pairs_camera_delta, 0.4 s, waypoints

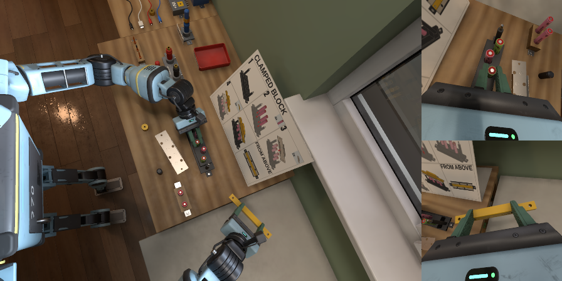R 132 251 755, 46 -31 83, 70 70 -13, 79. L -52 5 884, 24 80 55, -88 42 -22, 17. Base. Camera 919, 11 -28 -95

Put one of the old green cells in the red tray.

R: position x=+0 y=+0 z=+0 grip=-10 | L: position x=+11 y=-30 z=-67 rotation rx=+0.4 ry=-0.5 rz=-0.4 grip=-17
